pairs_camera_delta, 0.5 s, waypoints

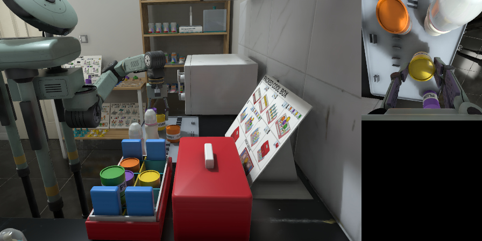R -97 -16 1105, 3 94 35, -99 7 -10, 55. Base. Camera 451, -3 -94 -35

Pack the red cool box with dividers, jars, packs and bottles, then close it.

position x=-3 y=-91 z=-48 rotation rx=+0.1 ry=+0.0 rz=+0.0 grip=-9 | base forward=+0 left=+0 turn_left=+0.0
